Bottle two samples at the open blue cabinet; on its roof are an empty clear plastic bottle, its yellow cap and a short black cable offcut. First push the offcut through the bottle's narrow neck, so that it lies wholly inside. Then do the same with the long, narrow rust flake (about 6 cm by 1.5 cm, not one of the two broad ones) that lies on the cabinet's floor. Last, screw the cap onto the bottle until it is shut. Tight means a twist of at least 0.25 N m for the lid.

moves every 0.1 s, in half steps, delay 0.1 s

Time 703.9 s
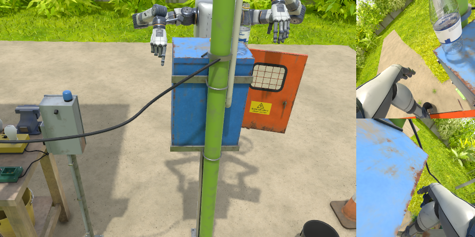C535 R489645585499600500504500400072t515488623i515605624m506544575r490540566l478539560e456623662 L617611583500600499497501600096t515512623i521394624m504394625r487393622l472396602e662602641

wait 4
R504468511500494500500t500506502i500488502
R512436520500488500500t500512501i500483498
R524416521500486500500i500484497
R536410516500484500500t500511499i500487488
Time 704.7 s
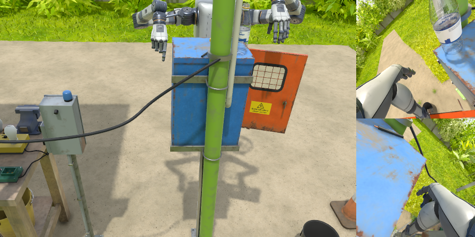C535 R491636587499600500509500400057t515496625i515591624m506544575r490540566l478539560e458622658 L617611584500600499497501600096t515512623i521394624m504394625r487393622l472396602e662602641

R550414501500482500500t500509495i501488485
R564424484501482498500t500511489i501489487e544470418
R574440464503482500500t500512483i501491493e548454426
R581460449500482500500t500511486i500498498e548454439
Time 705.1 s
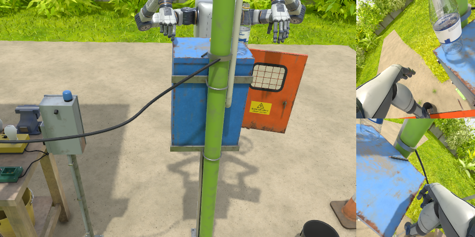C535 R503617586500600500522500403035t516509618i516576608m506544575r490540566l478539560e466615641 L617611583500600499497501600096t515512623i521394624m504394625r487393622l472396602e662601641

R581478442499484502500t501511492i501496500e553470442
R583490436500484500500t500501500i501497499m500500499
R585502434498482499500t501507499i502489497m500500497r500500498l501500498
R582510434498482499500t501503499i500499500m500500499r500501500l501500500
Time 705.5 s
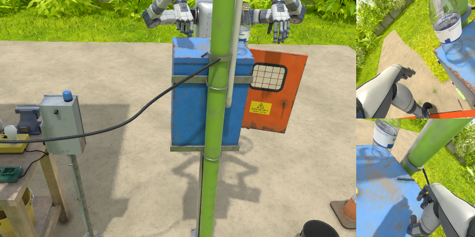C535 R523613571499600501537501407022t516519608i518569607m506544574r490540566l478539559e480609628 L617611583500600499497501600096t515512623i521394624m504394625r487393622l472396602e662602641

R577516441498484499500i499501501
R572520447498486499500t500505498i500497500m500500499r500501499l500500499
R562520457498488499500t499500500i500502501m500500501r499500500l500500501
R549518467498490499500t500499500
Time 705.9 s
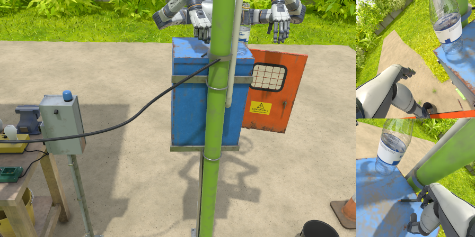C535 R537617560499600501546501411016t517525606i517567607m506544573r490541565l479539559e493608621 L617611583500600499497501600096t515512623i521394624m504394625r487393622l472396602e662602641

R526510483t500498501i499504501r500500501l500500501
hold
hold
hold
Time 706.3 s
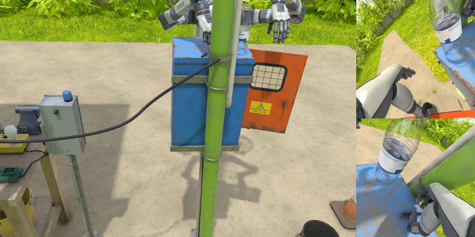C535 R542618557500600500549500413019t517523606i517570608m506544574r490541566l479539560e496608619 L617611584500600499497501600096t515512623i521394624m504394625r487393622l472396602e662602641

Ri500501500
hold
R496510502i500502500
R494524508501504498500
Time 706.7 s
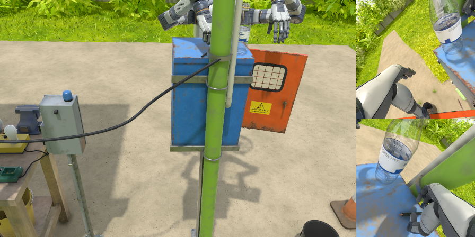C535 R542619557500600499549500413019t517524607i517570608m506544574r490541566l479539560e495609620 L617611584500600499497501600096t515512623i521394624m504394625r487393622l472396602e662602641

R493532509
R492534507502504501500
R495534503502506501500i499501500
R498532499
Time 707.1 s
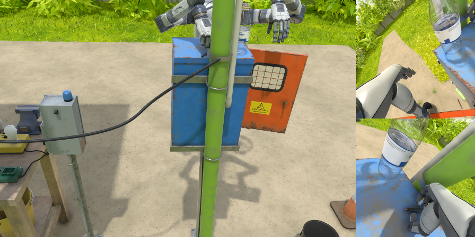C535 R541626559500600499545499411019t517523607i517571608m506544574r490541566l479539560e490614621 L617611584500600499497501600096t515512623i521394624m504394625r487393622l472396602e662602641

R501518498
R500508497
hold
hold
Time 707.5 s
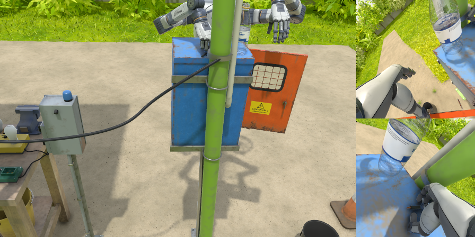C535 R541627560500600499545499411019t517524606i517571607m506544574r490541566l479539560e490615621 L617611584500600499497501600096t515512623i521394624m504394625r487393622l472396602e662602641

hold
Rt501505500i501496500
hold
Ri501496500
Ri500496500
Ri500496501
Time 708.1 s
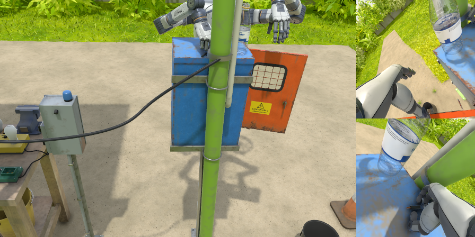C535 R541627559500600500545500411014t517527606i518567607m506544574r490541566l479539560e490614621 L617611584500600499497501600096t515512623i521394624m504394625r487393622l472396602e662602641

Rt500497501i500496501
Ri500496500
Ri500495500
hold
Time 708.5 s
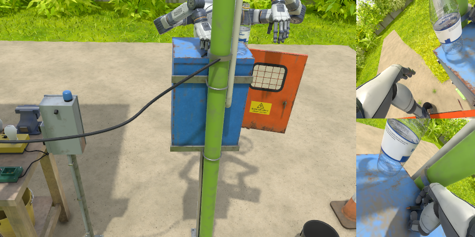C535 R541627559500600499545499411013t517526606i518563607m506544574r490541566l479539560e490614621 L617611583500600499497501600096t515512623i521394624m504394625r487393622l472396602e662602641

Rt500498500i501496500
Ri501496500
Ri501496500
Ri500496501
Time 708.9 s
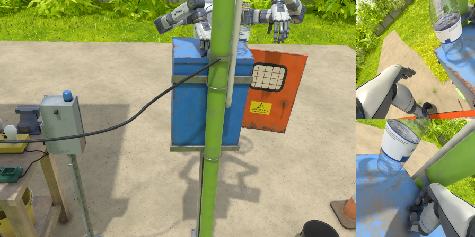C535 R541627559500600499545499411012t517525606i519559607m506544574r490541566l479539560e490614621 L617611583500600499497501600096t515512623i521394624m504394625r487393622l472396602e662602641

Ri500496501
Ri500496501
Ri500495500
Ri501495500
Ri501495500
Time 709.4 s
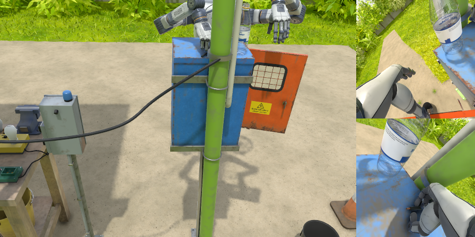C535 R541627559500600499545499411010t517524606i519555608m506544574r490541566l479539560e490614621 L617611583500600499497501600096t515512623i521394624m504394625r487393622l472396602e662602641

Rt500502500i500498499r500500499
R500506503502500501500t500505499i500497498m500500497r500500497l500500497
Rt500505499l501500497
Rm500500497r500500497
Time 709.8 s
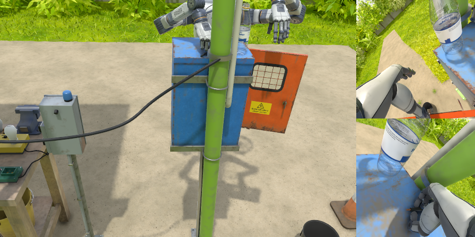C535 R541627559500600500545500411004t517529605i519552606m506544571r490541564l479539557e490614621 L617611584500600499497501600096t515512623i521394624m504394625r487393622l472396602e662602641

Rt500503500i500498500m500500497r500500497l501501497
Ri500497500m500500497
Rm500500497r500500497
Rt500502499m500500497r500500497l500500498
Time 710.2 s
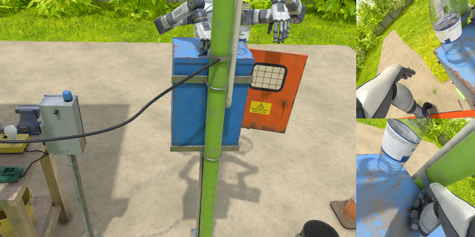C535 R541627559500600500545500411003t517530606i519551607m506544568r490541560l479540555e490614621 L617611584500600499497501600096t515512623i521394624m504394625r487393622l472396602e662602641

Ri501496499m500500497
R500500500m500500497r500501498l500501498
R499494502
R499484502t500502500i500495498m500501499l500501499
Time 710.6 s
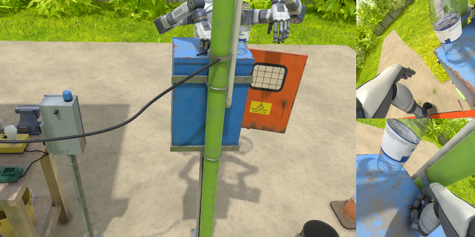C535 R541627559500600500545500411001t518531605i520551608m506544565r490541558l479541553e490614621 L617611583500600499497501600096t515512623i521394624m504394625r487393622l472396602e662602641

R500474500r499501499
R502468501
R502466501t500502499i501495496
R500474500
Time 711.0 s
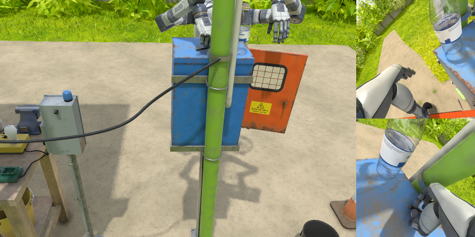C535 R541620559500600500545500411001t518532606i519550608m506545565r490542558l478541552e492610621 L617611583500600499497501600096t515512623i521394624m504394625r487393622l472396602e662602641

R500488500
hold
hold
R499478502503502490500
